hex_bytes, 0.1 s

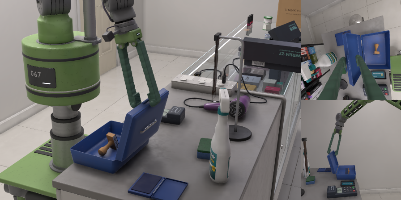R -14 490 1231, 25 96 -12, -86 28 43, 44. Camera 707, 0 37 93, 100 -1 0

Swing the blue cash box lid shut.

8058BC7AC800800800B07
